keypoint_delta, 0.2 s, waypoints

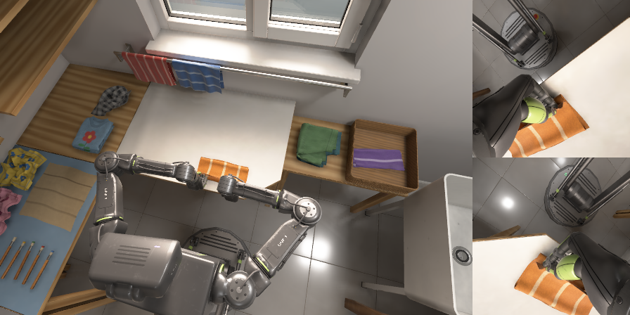R -62 1049 300, 18 70 69, -19 71 -68, 0, tips 12 44 124, 22 47 124, 4 52 126, -13 47 122, -28 49 109. L -254 1048 359, 18 71 69, 18 -71 68, 0, tips 10 -43 124, 18 -50 125, 2 -50 127, -13 -47 122, -28 -50 110. Base. Camera 1887, -6 92 39, 100 7 0

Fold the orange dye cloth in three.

R500498500501497503500504497t503488500i499515501m500512499r499516500l498518501 L500498500501497503499504497t505510499i502491500m501486499r499484500l498485501 B500500500
